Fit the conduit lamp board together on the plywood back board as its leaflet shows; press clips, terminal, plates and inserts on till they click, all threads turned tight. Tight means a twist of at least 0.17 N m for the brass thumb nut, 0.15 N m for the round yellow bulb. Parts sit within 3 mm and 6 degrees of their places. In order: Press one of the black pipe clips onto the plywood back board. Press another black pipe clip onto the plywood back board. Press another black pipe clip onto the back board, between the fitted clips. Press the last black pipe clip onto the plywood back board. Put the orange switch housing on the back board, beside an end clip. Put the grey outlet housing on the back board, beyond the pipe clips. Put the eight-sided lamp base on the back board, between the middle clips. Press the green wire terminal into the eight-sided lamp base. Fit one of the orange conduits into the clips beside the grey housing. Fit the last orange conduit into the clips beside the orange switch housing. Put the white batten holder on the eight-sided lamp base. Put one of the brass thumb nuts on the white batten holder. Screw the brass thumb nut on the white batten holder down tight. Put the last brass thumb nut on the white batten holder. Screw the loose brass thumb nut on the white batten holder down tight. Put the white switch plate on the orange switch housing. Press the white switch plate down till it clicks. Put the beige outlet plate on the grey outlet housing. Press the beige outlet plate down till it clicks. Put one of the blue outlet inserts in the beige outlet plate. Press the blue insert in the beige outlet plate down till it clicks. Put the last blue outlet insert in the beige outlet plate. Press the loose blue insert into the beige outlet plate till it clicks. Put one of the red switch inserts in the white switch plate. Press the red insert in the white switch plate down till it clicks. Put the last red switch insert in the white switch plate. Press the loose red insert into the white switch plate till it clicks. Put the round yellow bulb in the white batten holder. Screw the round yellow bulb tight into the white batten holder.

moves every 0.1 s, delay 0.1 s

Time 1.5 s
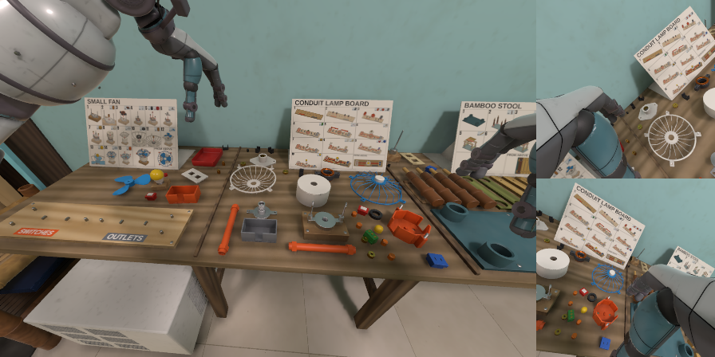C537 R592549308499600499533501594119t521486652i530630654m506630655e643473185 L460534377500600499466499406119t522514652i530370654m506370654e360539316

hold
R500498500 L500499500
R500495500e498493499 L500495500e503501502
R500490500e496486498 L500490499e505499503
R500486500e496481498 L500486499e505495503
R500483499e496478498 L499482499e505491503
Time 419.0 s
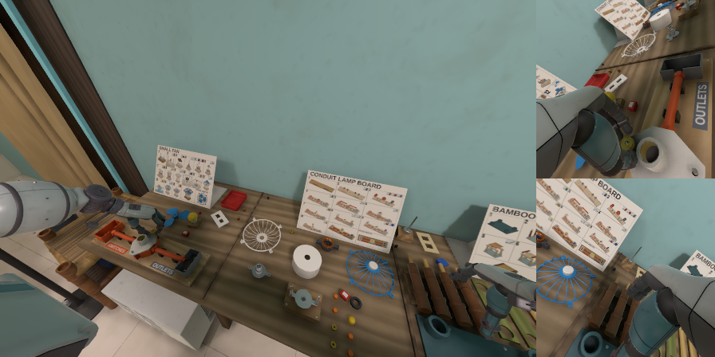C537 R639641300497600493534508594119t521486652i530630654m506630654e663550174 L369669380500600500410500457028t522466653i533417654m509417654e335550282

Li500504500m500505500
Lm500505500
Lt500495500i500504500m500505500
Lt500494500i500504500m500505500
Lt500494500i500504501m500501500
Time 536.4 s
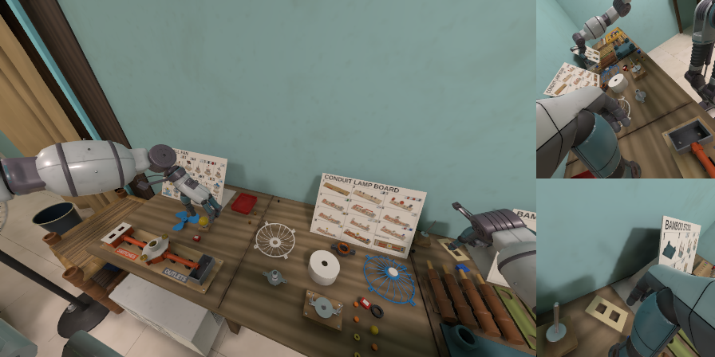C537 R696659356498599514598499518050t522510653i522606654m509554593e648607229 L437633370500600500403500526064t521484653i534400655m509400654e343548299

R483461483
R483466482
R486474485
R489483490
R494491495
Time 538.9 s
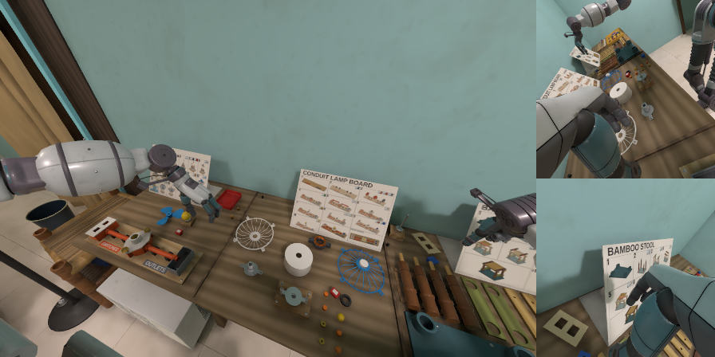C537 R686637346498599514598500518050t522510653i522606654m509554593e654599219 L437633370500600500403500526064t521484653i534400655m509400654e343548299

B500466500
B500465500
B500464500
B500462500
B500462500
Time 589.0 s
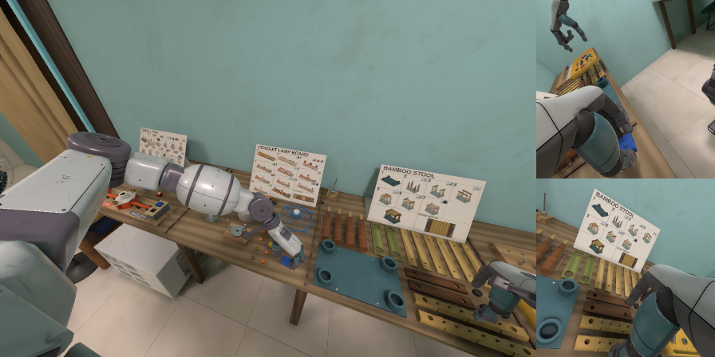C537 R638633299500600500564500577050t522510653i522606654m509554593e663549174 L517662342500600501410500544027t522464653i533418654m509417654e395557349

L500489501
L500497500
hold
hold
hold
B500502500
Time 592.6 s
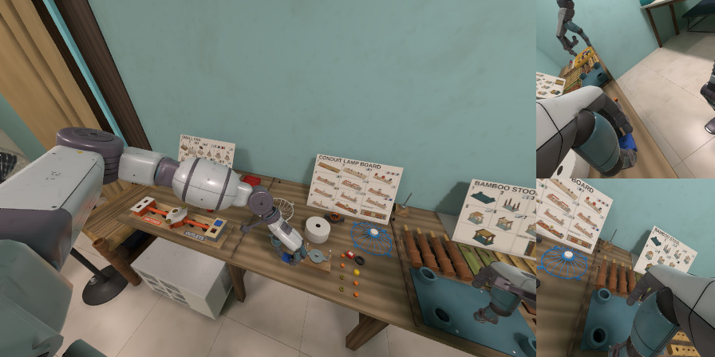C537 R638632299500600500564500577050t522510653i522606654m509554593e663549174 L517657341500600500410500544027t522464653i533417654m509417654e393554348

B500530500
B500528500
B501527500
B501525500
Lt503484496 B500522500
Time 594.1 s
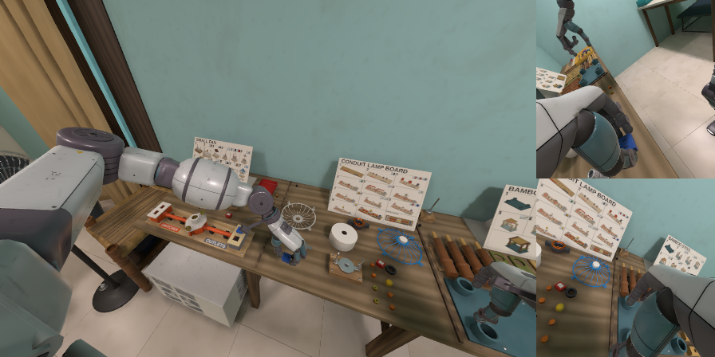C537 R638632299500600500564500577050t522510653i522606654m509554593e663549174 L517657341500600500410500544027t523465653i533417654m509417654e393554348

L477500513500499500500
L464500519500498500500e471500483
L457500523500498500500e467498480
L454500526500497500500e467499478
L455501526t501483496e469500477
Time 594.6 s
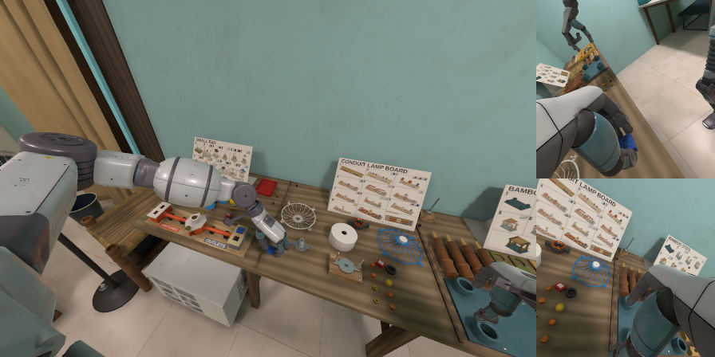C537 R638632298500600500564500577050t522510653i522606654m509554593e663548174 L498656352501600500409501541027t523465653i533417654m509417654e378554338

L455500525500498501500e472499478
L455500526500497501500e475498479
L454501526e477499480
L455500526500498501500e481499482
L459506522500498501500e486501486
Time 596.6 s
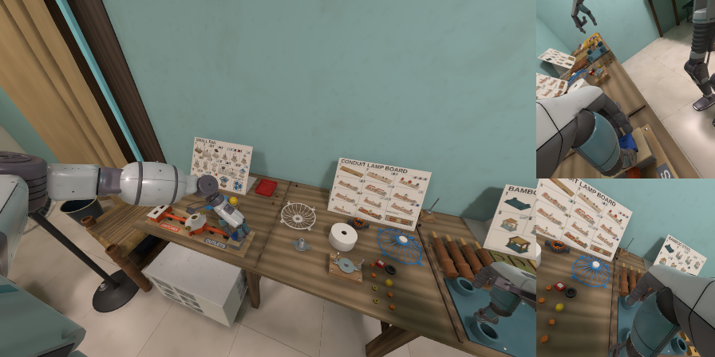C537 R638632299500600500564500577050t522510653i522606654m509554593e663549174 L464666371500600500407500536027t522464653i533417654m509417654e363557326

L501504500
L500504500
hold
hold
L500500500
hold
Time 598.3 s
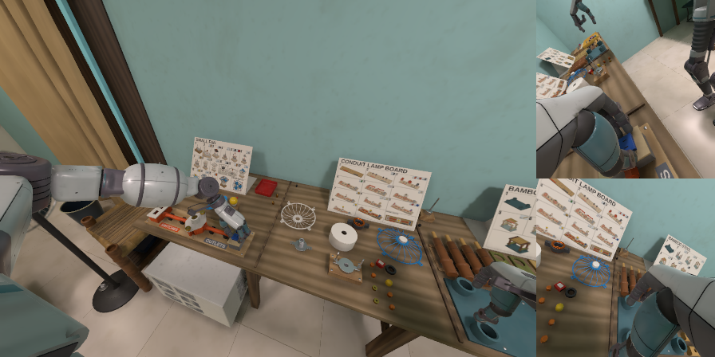C537 R638632299500600500564500577050t522510653i522606654m509554593e663549174 L465668371500600500407500536030t522467653i534416655m509416654e364558326

Lt500501500i500498500m500499500
Lt500505500i500495500m500495500
Lt500506500i500495500m500495500
Li500497500m500497500
Lt500502500i500501500
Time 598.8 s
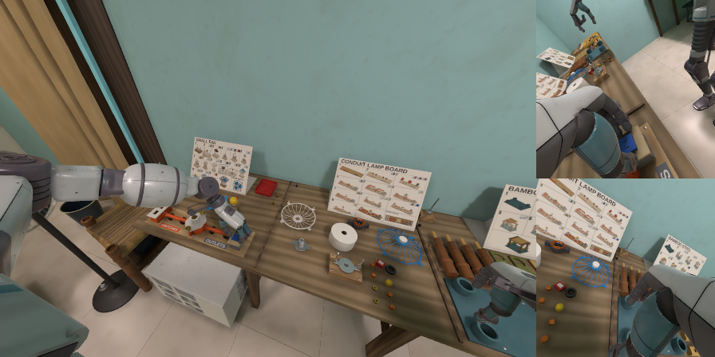C537 R638632299500600500564500577050t522510653i522606654m509554593e663549174 L465668371500600500407500536040t522472653i534411655m509411654e364558326

L502496499i500501500m500501500
L505490498
L511490496
L517497493e507498507
L516505494e509500508
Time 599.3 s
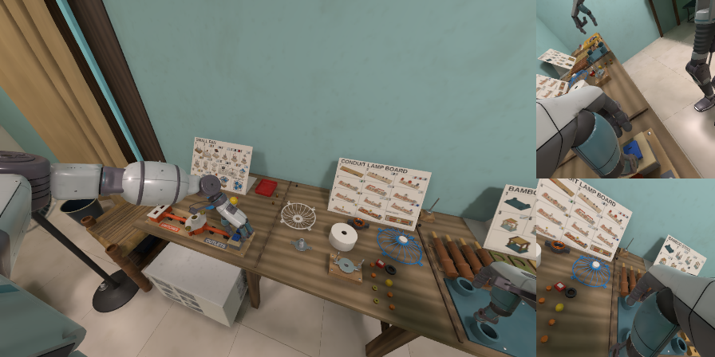C537 R638632299500600500564500577050t522510653i522606654m509554593e663549174 L468665370500600500407500536040t522473653i534412655m509412654e364558327

L508508498e506502505
L501510499
L499513499t498498500
L499514499
Lt498497500
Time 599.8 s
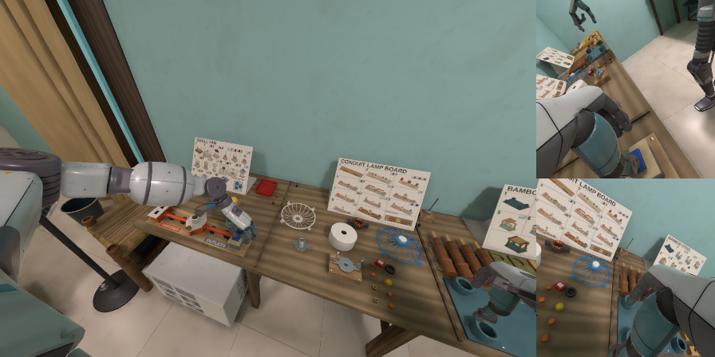C537 R638633299500600500564500577050t522510653i522606654m509554593e663550175 L472667371498600501406498535042t522474653i534412655m509412654e368558331

L499514500
hold
Lt499496500
L499507500t498498500i500498500m500498500
L499496500
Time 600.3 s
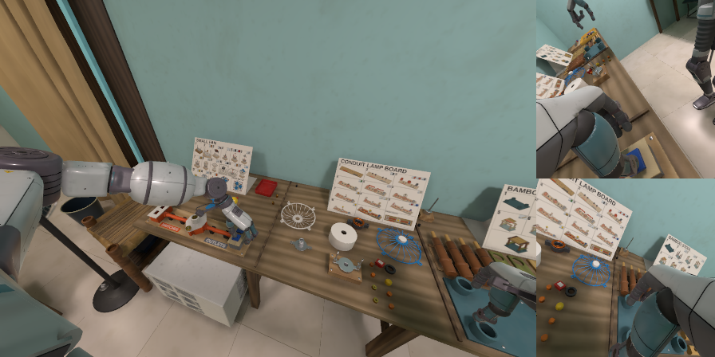C537 R638633299500600500564500577050t522510653i522606654m509554593e663549175 L471667370496600501407496535041t521473653i534412655m509411654e367557330

L497485506i500499500m500499500
L492474516t500500501
L487477527500499498500t501501500e498492499
L482490538t501502500e505496505
L479499546499498500500t501501500e510502509
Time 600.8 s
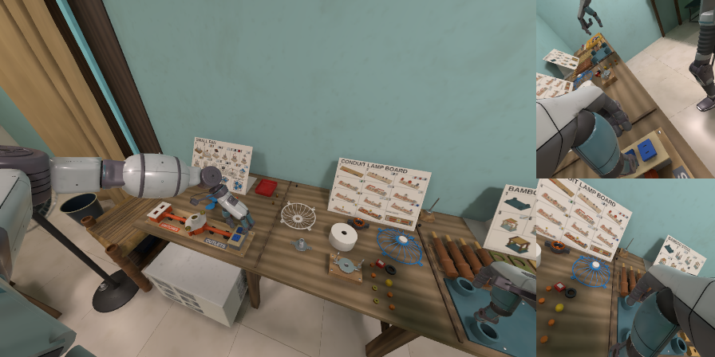C537 R637632299500600500564500577050t522510653i522606654m509554593e663549174 L466658381500600501406500535042t521473653i534410655m509410654e366555329

L479501548e512504510
L478502547500499501500e514504512
L478502546501499501500e516504513
L479501546501498501500e518505514
L479501546e521507515
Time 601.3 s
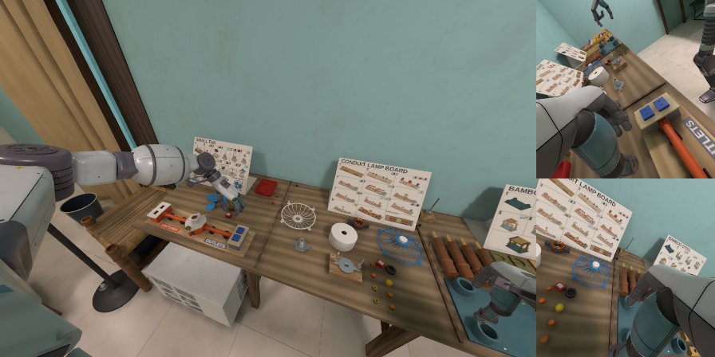C537 R638632299500600500564500577050t522510653i522606654m509554593e663549174 L454658406501600500405501532043t521474653i534410655m509410654e374558335

L480511542500498501500e523511516
L485524534e525516515
L490533522501499501500e522519512
L496528510e514515506
L499520501e507509502
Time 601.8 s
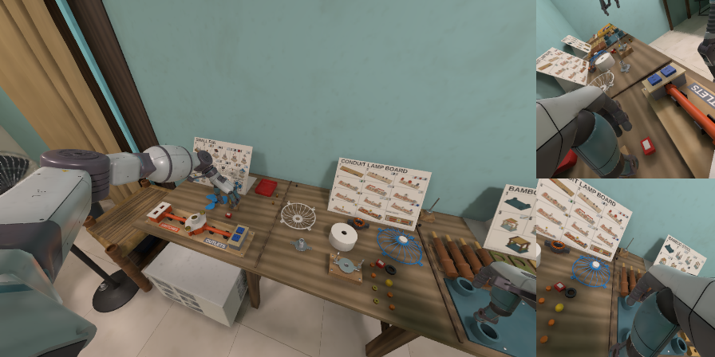C537 R638632299500600500564500577050t522510653i522606654m509554593e663549173 L447669422501600499405501530043t521474653i534410655m509410654e386566342

Le502504501
L500502499
hold
hold
hold
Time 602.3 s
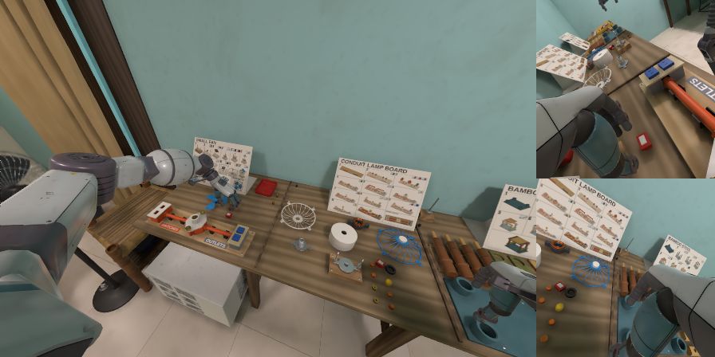C537 R638633299500600500564500577050t522510653i522606654m509554593e663549174 L447671422500600500405500530043t521474653i534410655m509410654e386567342

L500506492
L500512485
L499515485
L499515490
L500515495
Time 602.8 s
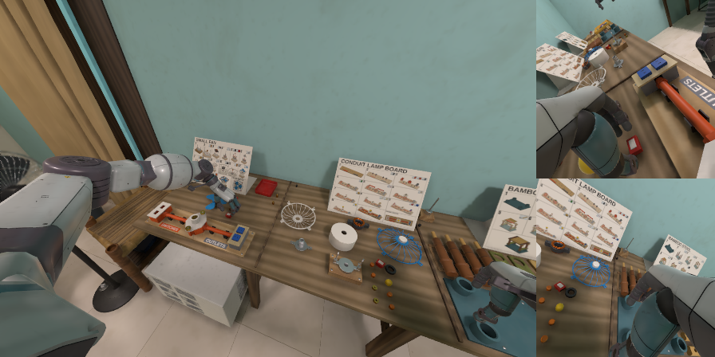C537 R638632299500600500564500577050t522510653i522606654m509554593e663549174 L447677416500600500405500530043t521474653i534410655m509410654e383569340

L500515498
L500508500
L500503500
hold
hold
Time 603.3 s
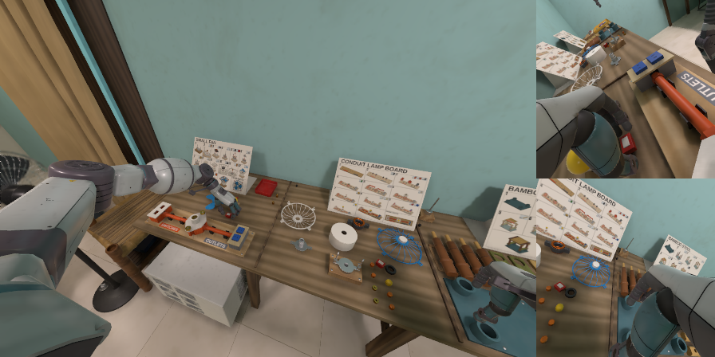C537 R638632299500600500564500577050t522510653i522606654m509554593e663549174 L447681416500600500405500530043t521474653i534410655m509410654e384571340

hold
hold
hold
L499500500
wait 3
L500501500t500496500i500503500m500503500
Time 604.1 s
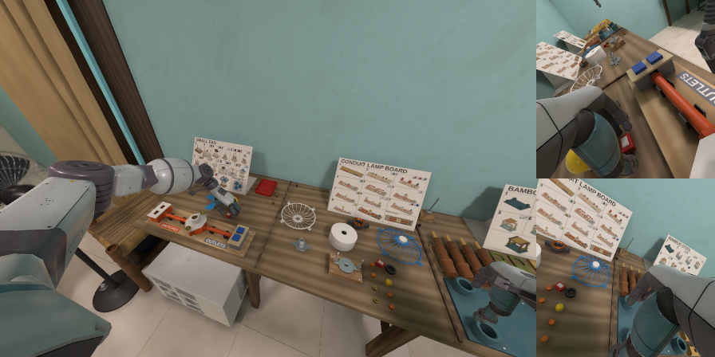C537 R638633299500600500564500577050t522510653i522606654m509554593e663549174 L447681416500600500405500530043t521474653i534410655m509410654e384571340

Lt500494500i500505500m500505500
Li500505500m500505500
Lt500495500i500505500m500505500
Lt500496500i500505500m500505500
Lt500496500i500505500m500505500
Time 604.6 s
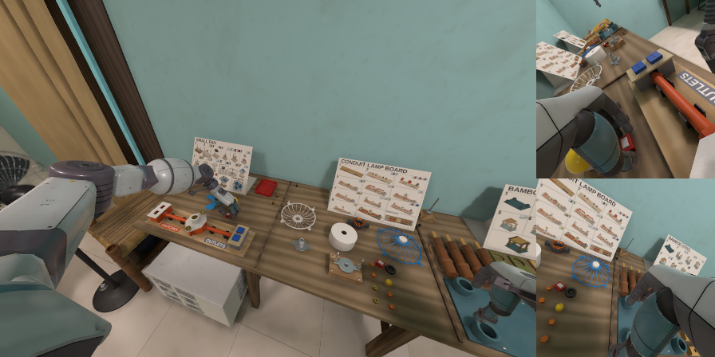C537 R638633299500600500564500577050t522510653i522606654m509554593e663549174 L447681416500600500405500530029t521467653i534417655m509417654e384572340

Lt500501500i500502500m500501500
Lt500493498i500502499m500502499
Lt501485496i499505498m500505498
Lt502480495i499508498m499508497
L500495500t502482495e499494502
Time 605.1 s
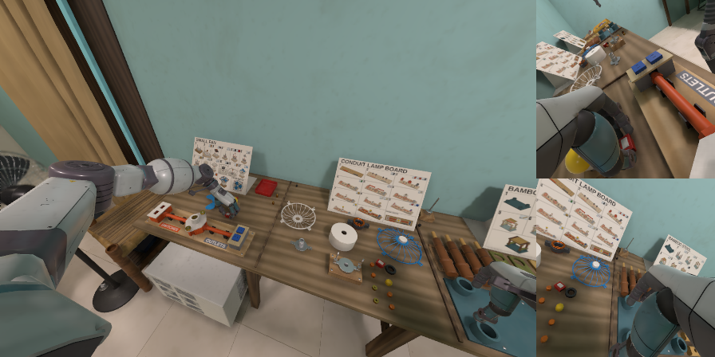C537 R638633299500600500564500577050t522510653i522606654m509554593e663549174 L447681416500600500405500530025t522464653i534419654m509419654e384572340

L500485500i499510497m499509496
L500477500
L501475499m500509497
L500481499
L500491500
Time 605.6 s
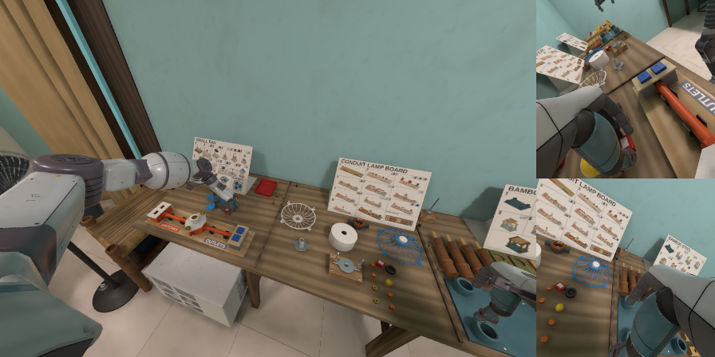C537 R638632299500600500564500577050t522510653i522606654m509554593e663549174 L447671415500600501405500530024t522464653i534419654m509419654e380566339

hold
hold
hold
hold
hold
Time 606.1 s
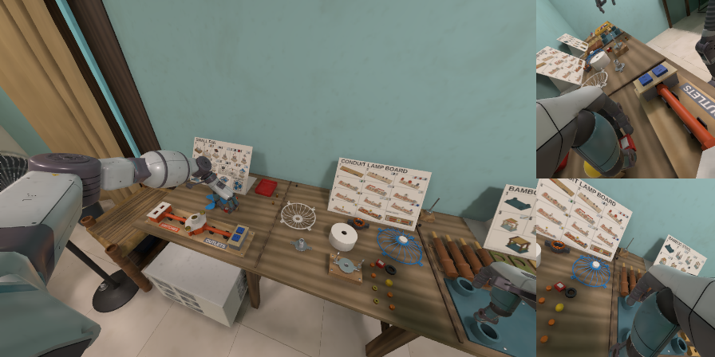C537 R638632298500600500564500577050t522510653i522606654m509554593e663549174 L447671415500600500405500530024t522464653i534419654m509419654e380565338

L501499500
hold
hold
hold
L499490500500496500500
L496478500500490500500e485485492
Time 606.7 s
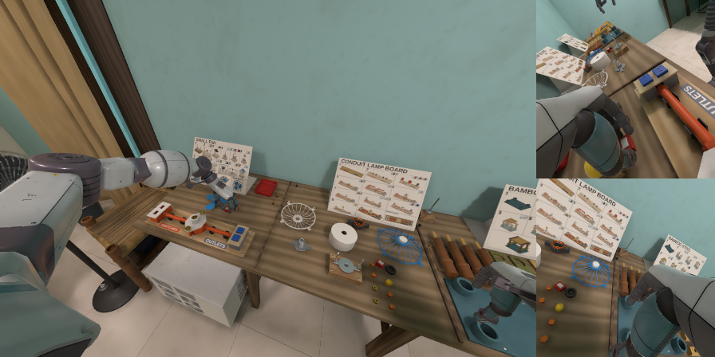C537 R638632299500600500564500577050t522510653i522606654m509554593e663549174 L447670415500600500405500530024t522464653i534419654m509419654e380565338

L487470501500486500500e477479486
L478471500500483500500e472481480
L467480500500481500500e470487476
L461488502500481499500e471491475
L457497502500482499500e475495477
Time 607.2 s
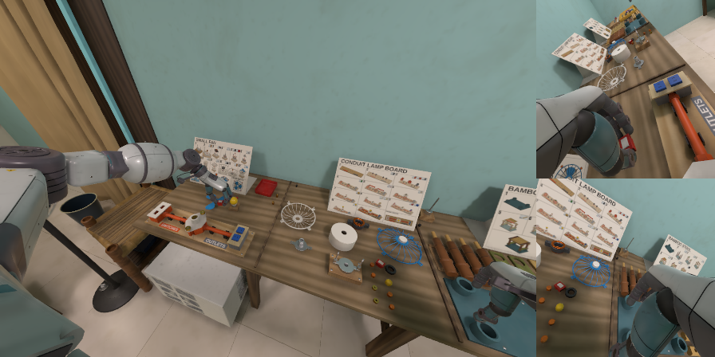C537 R638632299500600500564500577050t522510653i522606654m509554593e663549174 L436657417499600500400499499024t522464653i534419654m509419654e365556328

L457500502500482500500
L458497504501481500500
L457500501500481500500
L457500501500481500500
L458499502501482500500
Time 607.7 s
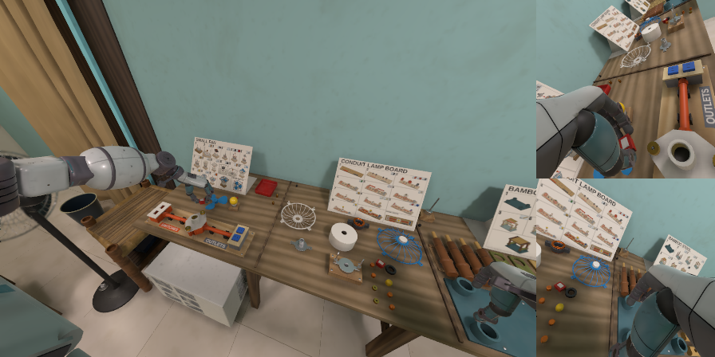C537 R638633299500600500564500577050t522510653i522606654m509554593e663549174 L415656417499600500405499468024t522464653i534419654m509419654e355554317

L458500502501482500500e485494480
L457501502500481500500e487493482
L457500502500481500500
L457500501501482500500
L457499502501482500500
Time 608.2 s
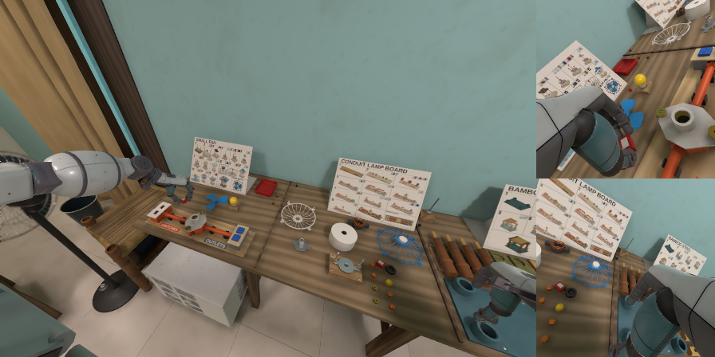C537 R638633299500600500564500577050t522510653i522606654m509554593e663549174 L391656418500600499423499436024t522464653i534419654m509419654e347552306

L458500502501481501500
L458500502500481501500
L459501502500482500500
L464507502501483500500
L472514502501485501500
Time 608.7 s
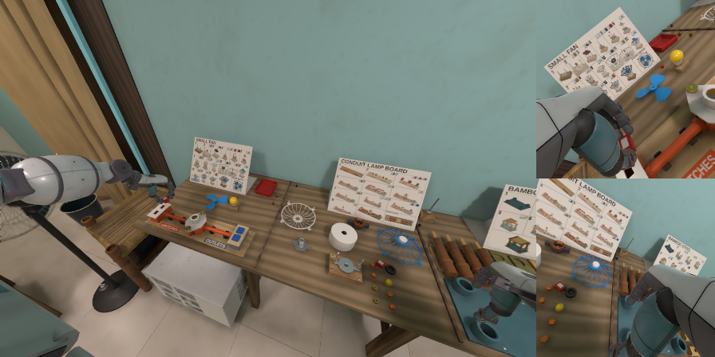C537 R638632299500600500564500577050t522510653i522606654m509554593e663549174 L368656420500600499450499414024t522464653i534419654m509419654e343551298

L484519501500490501500
L496519501500495501500
L501512500
hold
L500500499
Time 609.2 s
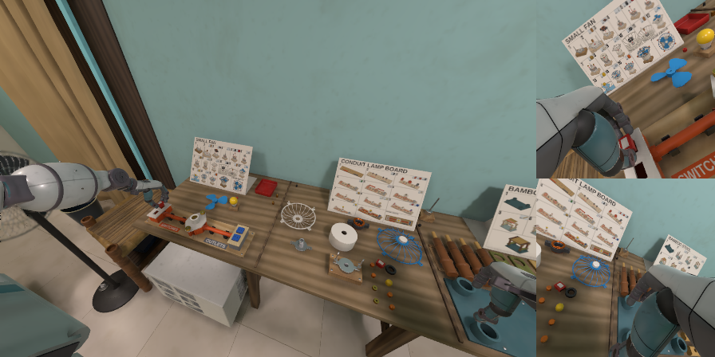C537 R638632298500600500564500577050t522510653i522606654m509554593e663549173 L360664420499600499465499406024t522464653i534419654m509419654e343553299

hold
hold
hold
L500501501
hold
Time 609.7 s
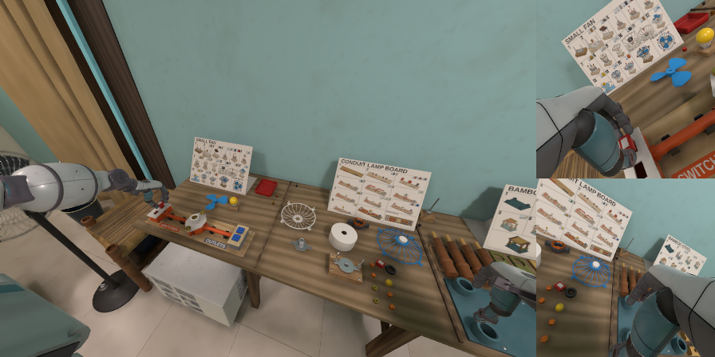C537 R638632299500600500564500577050t522510653i522606654m509554593e663549174 L360665420499600500465499407024t522464653i534419654m509419654e343553299

L500500501
hold
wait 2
L501502500
L501504499500500501500
L500505500
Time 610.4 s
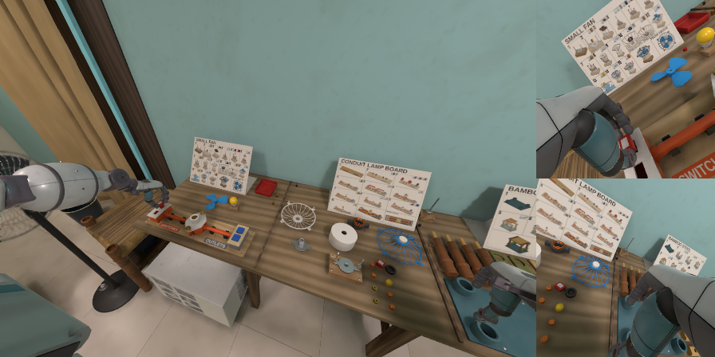C537 R638632299500600500564500577050t522510653i522606654m509554593e663549174 L360665420499600500464499407024t522464653i534419654m509419654e343553300

L499504502
L499504502
L500504502
L500503501
L500503500
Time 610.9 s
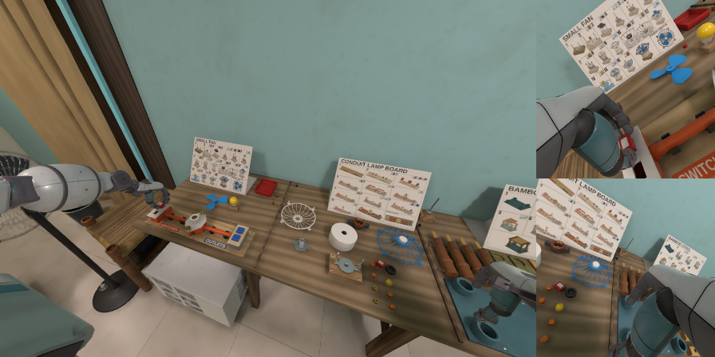C537 R638632299500600500564500577050t522510653i522606654m509554593e663549174 L360667421498600499464499407024t522464653i534419654m509419654e344554301

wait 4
L500501499
hold
L500501500
L500501500
hold
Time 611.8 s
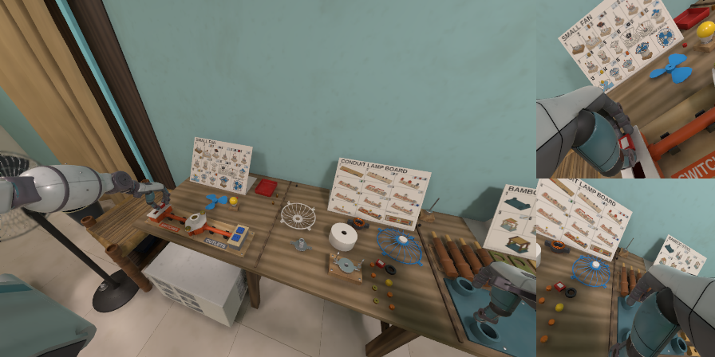C537 R638632299500600500564500577050t522510653i522606654m509554593e663549174 L360668421498600500464499407024t522464653i534419654m509419654e344554302

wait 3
L500500499
hold
hold
Lt501491498i499505499m500505498
Lt500499500i500501500m500501500
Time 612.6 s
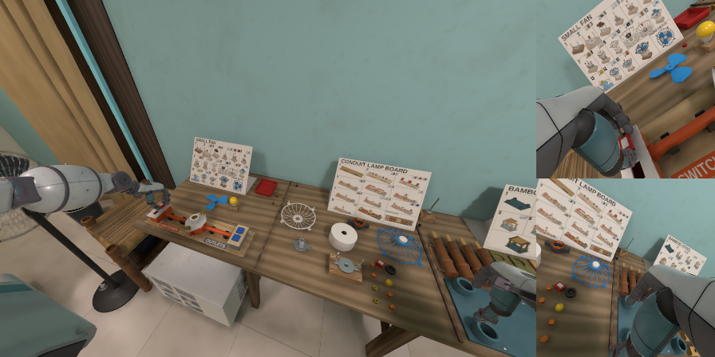C537 R638632299500600500564500577050t522510653i522606654m509554593e663549174 L360668421498600500464499407025t522464653i534419654m509419654e344554301

Lt500501500i500499500m500499500
hold
Lt500501500i500499500m500499500
Li500499500m500499500
Lt500505500i500496500m500496500
Lt500504500i500496500m500496500
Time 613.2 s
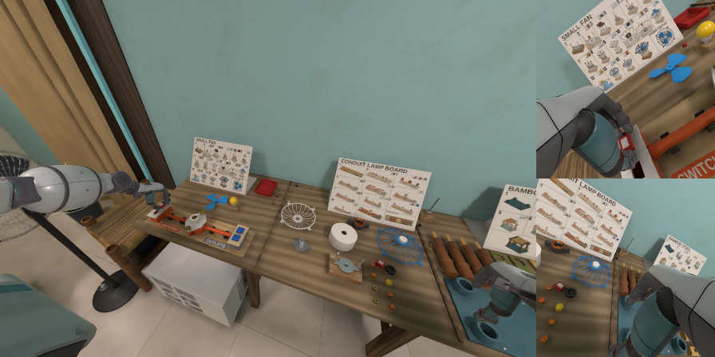C537 R638632299500600500564500577050t522510653i522606654m509554593e663549174 L360668421498600500464499407029t521466653i534417655m509417655e344554301

hold
Lt500501500i500499500
L500495502t500501500
L501487504500500499500
L503487509i499500500e502495504
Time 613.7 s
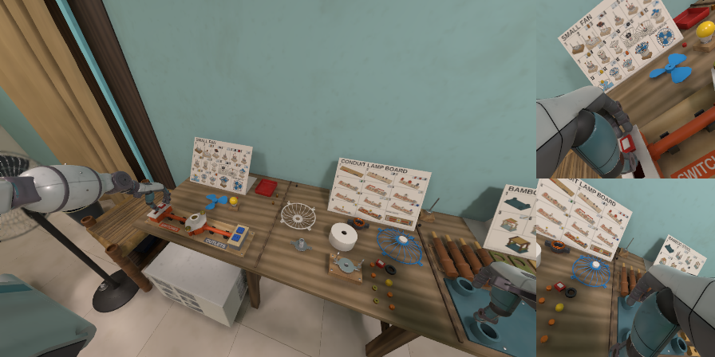C537 R638632299500600500564500577050t522510653i522606654m509554593e663549174 L360667421498600499464499407037t521470653i534413655m509413655e344554301

L506495517500500499500
L507504517500500499500
L503510509
L500511502
L499512499
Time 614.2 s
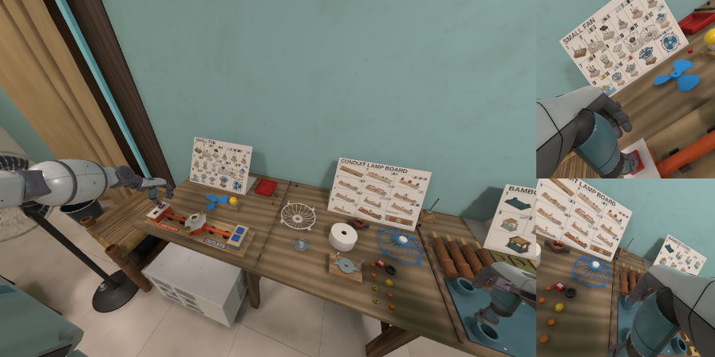C537 R637632298500600500564500577050t522510653i522606654m509554593e663548173 L362666427500600499465499406039t522472653i533413655m509413655e347554307

L499514499
L499514500
hold
hold
Lt500500501
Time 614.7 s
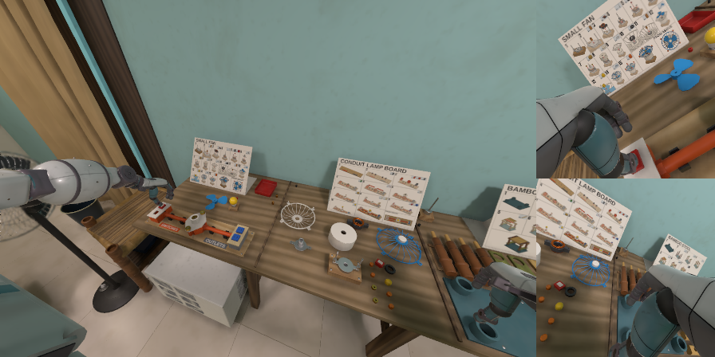C537 R637633299500600500564500577050t522510653i522606654m509554593e662549175 L362666428500600498465498406038t521471653i533413655m509413655e348555309

L500507499m500501500
L500496500t500496500i500503500m500503499
L500486501t500501500i500501500m500501500
L500476500m500499500
L501479498i500499500
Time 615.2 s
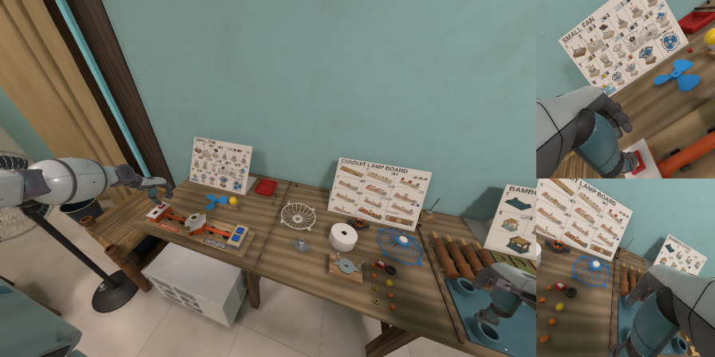C537 R637632298500600500564500577050t522510653i522606654m509554593e663548173 L362662426500600499464499407034t521469653i533414655m509414654e346552303

L501489498m500499500
hold
hold
hold
hold
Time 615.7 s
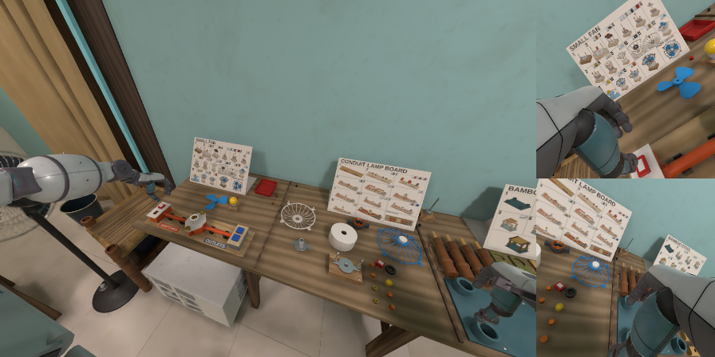C537 R637632298500600500564500577050t522510653i522606654m509554593e663548173 L362658427500600500464500407037t521471653i533414655m509413654e345552303

hold
L500500499 B500497500
B500491500
B500483500
B500477500
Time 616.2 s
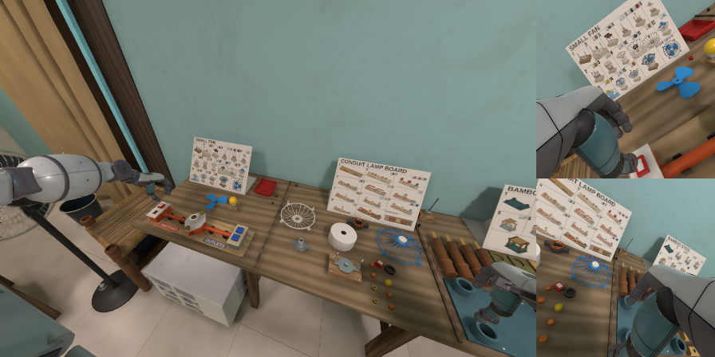C537 R638632298500600500564500577050t522510653i522606654m509554593e664548173 L363658427500600500464500407037t521471653i533414655m509413654e346552303

B500473500
B499469500
B499467500
B500467500
B500468500
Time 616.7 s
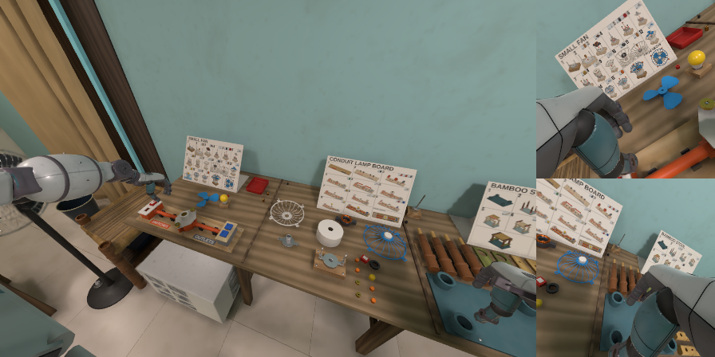C537 R637632298500600500564500577050t522510653i522606654m509554593e665548173 L362658427500600500464500407037t521471653i533414655m509413654e347552302

B500469500
B500473500
B499478499
B499483499
B500490500
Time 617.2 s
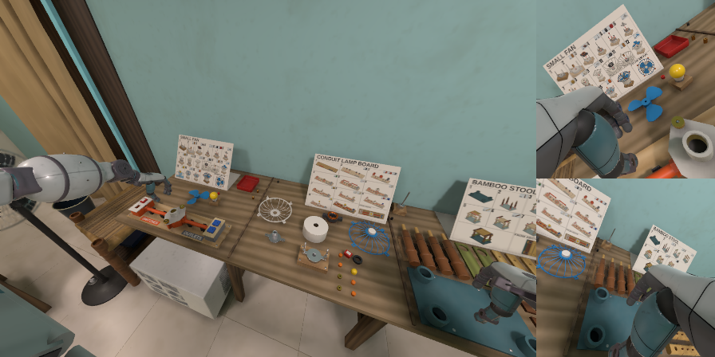C537 R637632298500600500564500577050t522510653i522606654m509554593e663548173 L362658427500600500464500407037t521471653i533414655m509413654e345552303

hold
hold
hold
hold
hold
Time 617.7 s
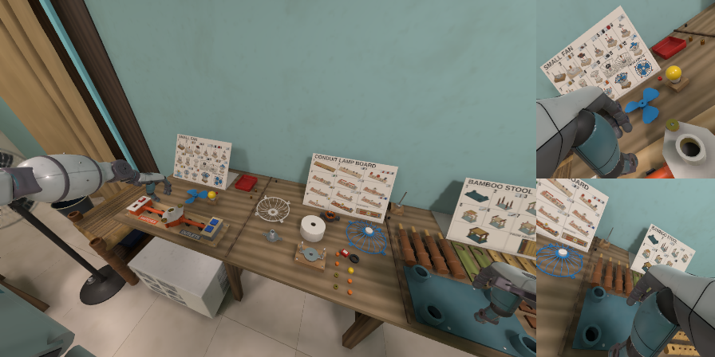C537 R638632298500600500564500577050t522510653i522606654m509554593e664548173 L363658426500600500464500407037t521471653i533414655m509413654e346552302

hold
hold
hold
hold
hold
